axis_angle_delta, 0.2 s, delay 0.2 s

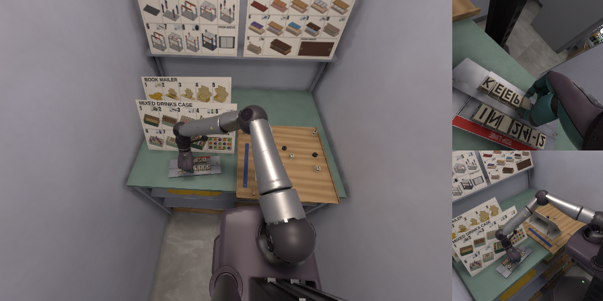R 399 360 45, 14 2 -99, -98 -12 -14, 10, tips 16 29 124, 16 62 125, 6 45 63, -10 43 56, -22 42 51. Base. Head 3 57. Camera 13 159 842, 54 2 -84, 5 -100 0

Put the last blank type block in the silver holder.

position: -0.2 0.0 -0.4; rotation: -0.06 1.00 0.01 2.3; gripper: 0.0; thumb: 0.2 1.8 -0.5; index: 0.3 -1.8 -0.7; middle: 0.0 0.0 0.0; ring: 0.0 0.0 0.0; little: 0.0 0.0 0.0
base: 0.0 0.0 0.0
